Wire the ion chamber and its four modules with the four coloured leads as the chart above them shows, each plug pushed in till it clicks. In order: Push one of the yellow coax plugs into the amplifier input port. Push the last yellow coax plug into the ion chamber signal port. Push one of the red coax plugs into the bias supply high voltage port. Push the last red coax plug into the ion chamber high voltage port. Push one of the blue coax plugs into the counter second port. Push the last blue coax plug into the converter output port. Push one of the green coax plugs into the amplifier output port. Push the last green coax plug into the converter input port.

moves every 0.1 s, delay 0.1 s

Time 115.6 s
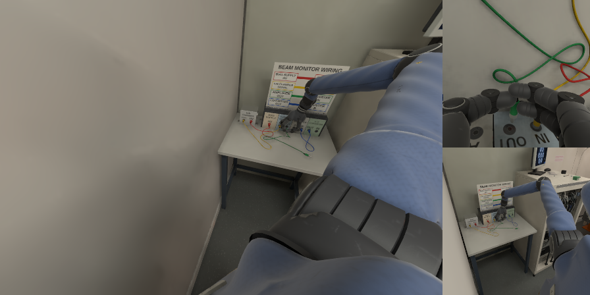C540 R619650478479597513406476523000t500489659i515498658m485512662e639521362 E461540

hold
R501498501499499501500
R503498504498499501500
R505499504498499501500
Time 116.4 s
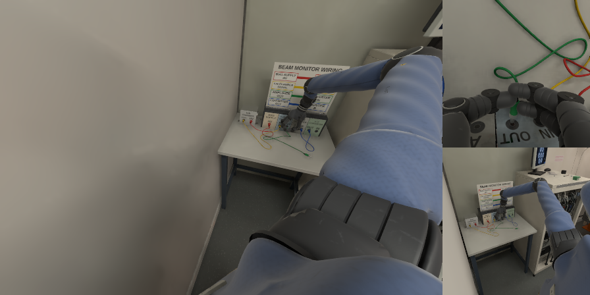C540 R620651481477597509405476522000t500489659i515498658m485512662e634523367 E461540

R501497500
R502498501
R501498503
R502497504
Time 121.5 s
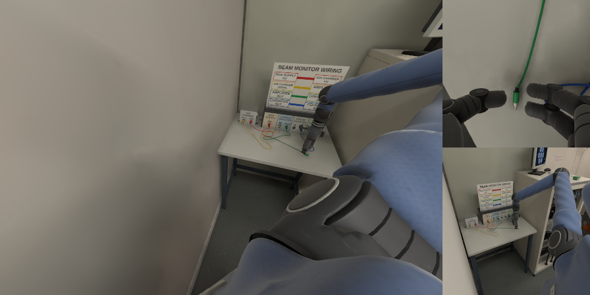C540 R633652427500600499563500577027t500475659i515524660m485524660e651503337 E461540

R500498499
hold
hold
hold
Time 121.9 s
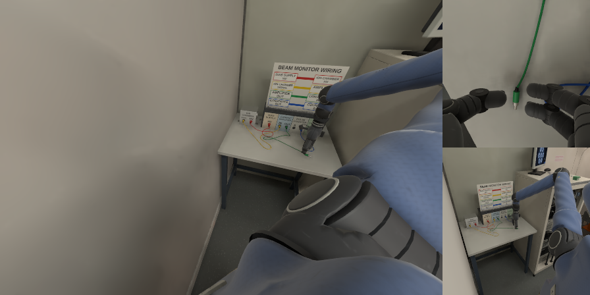C540 R633652427500600499563500578027t500475659i515524660m485524660e651504337 E461540

R500498500
hold
hold
hold
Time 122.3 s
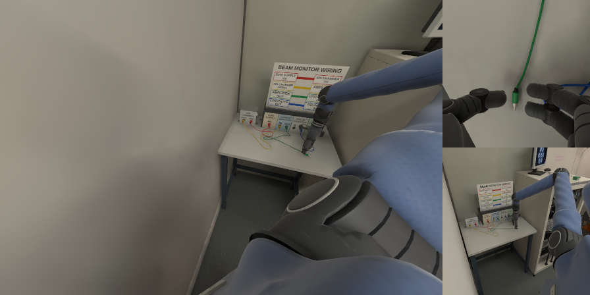C540 R633652428500600499563500578027t500475659i515524660m485524660e651504337 E461540

R501505498
R501512498
R501517499
R500517499
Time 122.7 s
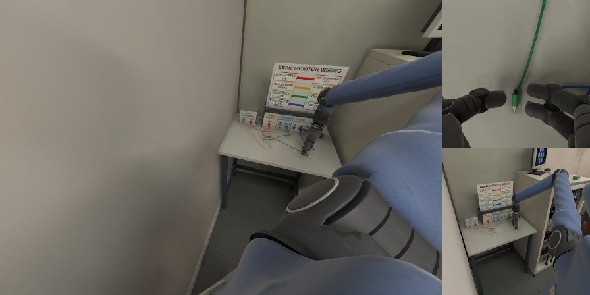C540 R633656427500600499563500578027t500475659i515524660m485524660e652505338 E461540

R500513498
R500506498501501500500t500505500i500495500m500496500
R499501497t500506500m500495500
R498499497i500495500m500495500
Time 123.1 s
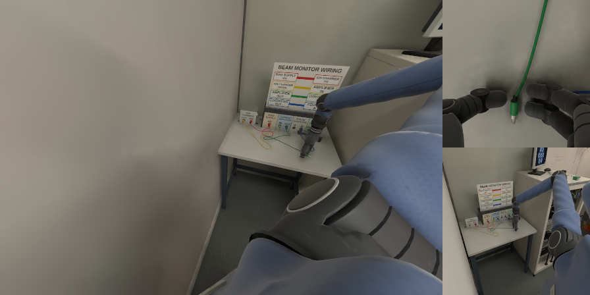C540 R633661427500600500564500577022t500477659i515521660m485522660e652509340 E461540

R498498498t500503500i500494500m500495500
Rt500502500i500495500m500495500
Rt500503500i500494500m500495500
Rt500503500i500494500m500495500
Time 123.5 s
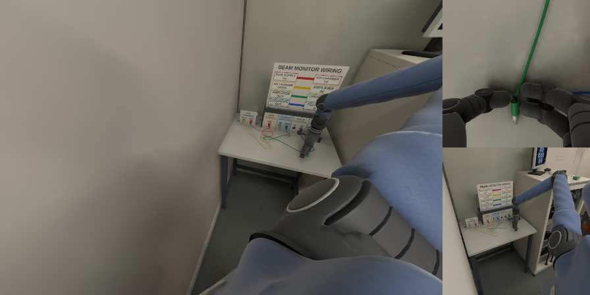C540 R633661427500600500564500577011t500481659i515515661m485516660e652509340 E461540

Rt500504500i500494500m500495500
Rt500504500i500494500m500495500
Rt500499499i500494499m500500499
R500499498i500494499m500501499
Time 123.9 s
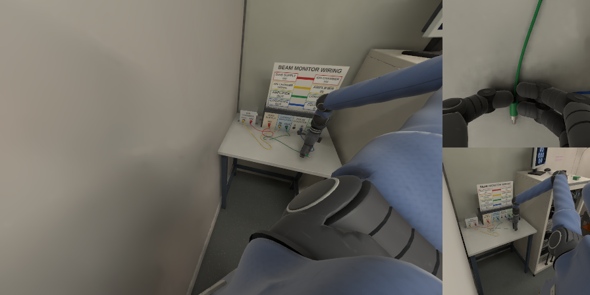C540 R633661427500600500564500577004t500484659i515508661m485512661e652509340 E461540

Rt500504498i500497498m500496498
hold
R500498499
Rt500504498i500498498
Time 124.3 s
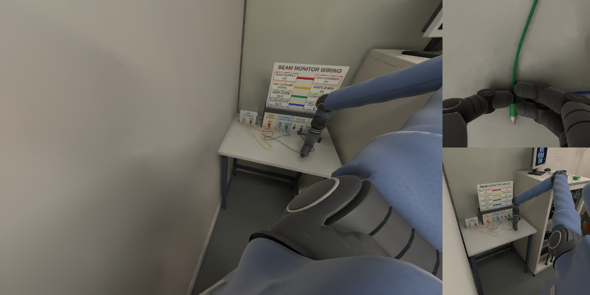C540 R633661427500600500564500577002t500484659i515507660m485511660e652509340 E461540

Rt500505498i500497498m500496498
R500498498
Rt500505497i500497498m500495498
Rt500506497i500496498
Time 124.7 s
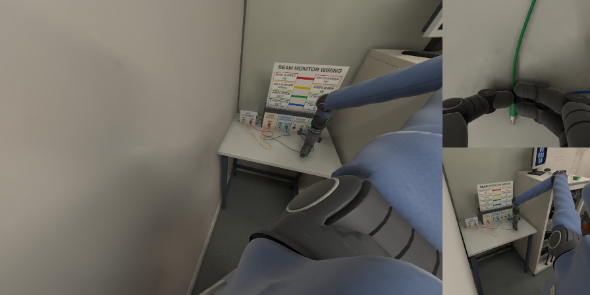C540 R633661427500600500564500577001t500485659i515507660m485511660e652509339 E461540

R500498499m500494498
Rt500507496i500495497m500494497
Rm500493497
R500497499t500508496i500495497
